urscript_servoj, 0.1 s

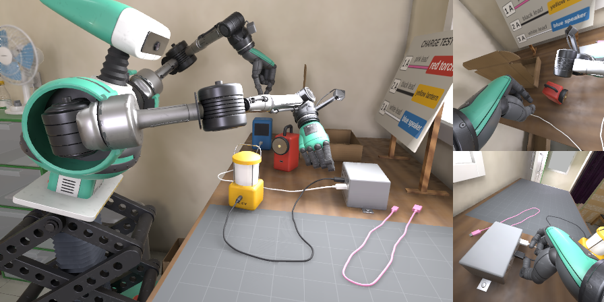R joints 116 -2 -102 48 -114 115 -20, 680 -92 69, 39 -20 -90, -34 -94 6, 14, tips 17 27 106, 17 67 108, 6 43 74, -10 40 66, -21 39 60. L joints 150 50 -99 109 91 -90 76, 538 156 247, -3 -11 -99, -96 -28 6, 0, tips 15 -37 124, 16 -57 126, 6 -43 74, -10 -40 66, -22 -39 60. Torso joints 104. Base. Camera 363 -823 351, 5 95 -29, 100 -6 -1
servoj([2.0271, -0.0388, -1.7832, 0.8436, -1.9884, 2.0079, -0.3557]) # right
rq_move(219) # right
set_thumb([0.017, 0.027, 0.106]) # right
set_index([0.017, 0.067, 0.108]) # right
set_middle([0.006, 0.043, 0.074]) # right
set_ring([-0.010, 0.040, 0.066]) # right
set_little([-0.021, 0.039, 0.060]) # right
servoj([2.6238, 0.8742, -1.7243, 1.9070, 1.5886, -1.5627, 1.3240]) # left
rq_move(255) # left
set_thumb([0.015, -0.037, 0.124]) # left
set_index([0.016, -0.057, 0.126]) # left
set_middle([0.006, -0.043, 0.074]) # left
set_ring([-0.010, -0.040, 0.066]) # left
set_little([-0.022, -0.039, 0.060]) # left
set_torso([0.104])
set_base([0.000, 0.000, 0.0000])

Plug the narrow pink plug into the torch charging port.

servoj([2.0465, -0.0147, -1.7870, 0.8772, -1.9705, 2.0118, -0.3680]) # right
rq_move(213) # right
set_thumb([0.017, 0.024, 0.106]) # right
set_index([0.017, 0.070, 0.108]) # right
set_middle([0.006, 0.044, 0.074]) # right
servoj([2.6249, 0.8742, -1.7236, 1.9069, 1.5894, -1.5639, 1.3240]) # left
set_index([0.017, -0.056, 0.125]) # left
set_middle([0.006, -0.044, 0.074]) # left
set_little([-0.021, -0.039, 0.059]) # left
